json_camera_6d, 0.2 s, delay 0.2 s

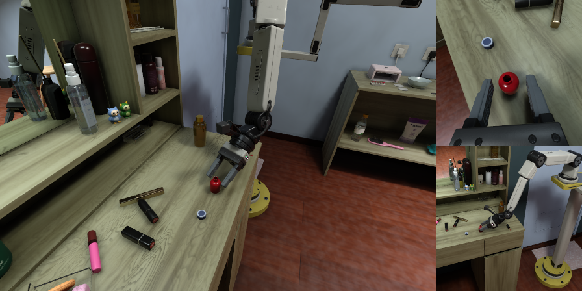R 0 82 575, -58 79 -19, -73 -40 56, 42. Camera 425, 3 -83 -56
{"arm": {"position": [0.000, 0.082, 0.575], "rotation": [-0.368, -0.459, -0.809, -0.727, -0.400, 0.557], "gripper": 0.042}}

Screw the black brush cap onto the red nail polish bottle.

{"arm": {"position": [0.019, 0.039, 0.585], "rotation": [-0.595, -0.413, -0.690, -0.513, -0.466, 0.721], "gripper": 0.042}}
